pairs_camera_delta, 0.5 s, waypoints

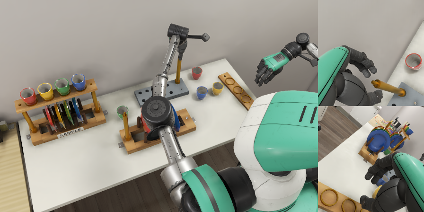R 445 -103 1295, -32 69 65, -82 14 -55, 30, tips 15 24 124, 23 69 126, 6 69 125, -10 40 66, -21 39 59. L 93 -224 1297, -1 61 79, -12 79 -60, 32, tips 16 -23 124, 23 -70 125, 6 -70 125, -10 -40 66, -22 -39 59. Base. Camera 1946, 2 -60 -80

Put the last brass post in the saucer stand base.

R: position x=+0 y=+0 z=+0 grip=-1 thumb thumb_x=+0 thumb_y=+0 thumb_z=+0 index index_x=+0 index_y=+0 index_z=+0 middle middle_x=+0 middle_y=+0 middle_z=+1 ring ring_x=+0 ring_y=+0 ring_z=+0 little little_x=+0 little_y=+0 little_z=+0 | L: position x=-4 y=+14 z=+18 rotation rx=+0.0 ry=+0.0 rz=+0.1 grip=-10 thumb thumb_x=-1 thumb_y=-5 thumb_z=+0 index index_x=+0 index_y=+5 index_z=+0 middle middle_x=+0 middle_y=+5 middle_z=+0 ring ring_x=+0 ring_y=+0 ring_z=+0 little little_x=+1 little_y=+0 little_z=-1 | base forward=+0 left=+0 turn_left=+0.0
